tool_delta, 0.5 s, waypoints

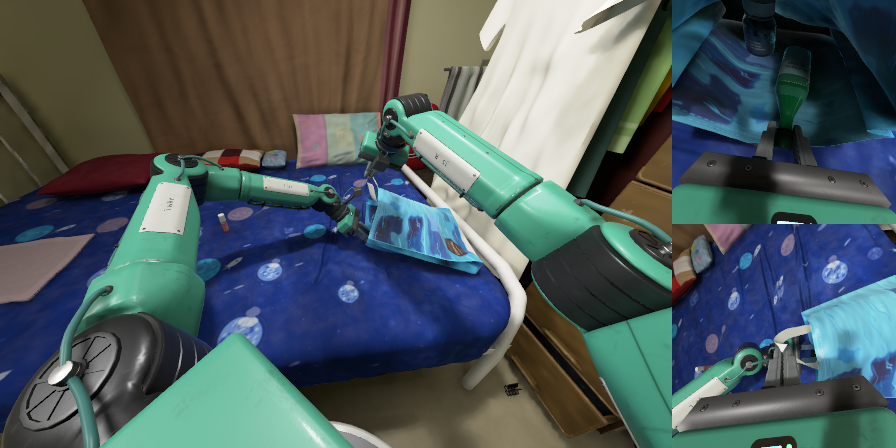R 95 257 594, -21 81 54, 95 30 -9, 2. L 114 488 590, 75 65 -15, -18 -1 -98, 24. Camera 507, 0 59 81, 100 0 0

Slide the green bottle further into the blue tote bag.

R500500500500500500499 L521500506500499500490
